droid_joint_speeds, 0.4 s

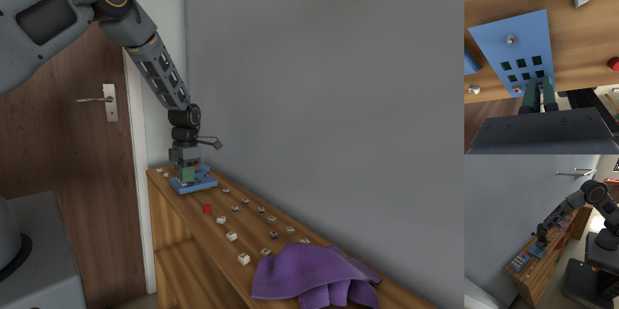R joints -25 43 96 0 40 33, 501 206 50, 0 0 -100, -14 -99 0, 9. Torso joints 465. Base. Camera 164 -386 318, 64 72 -28, 75 -66 2

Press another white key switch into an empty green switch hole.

[0.30, -0.11, 0.08, 0.00, 0.03, -0.35, 0.90, 0.000, 0.000, 0.000, 0.000]
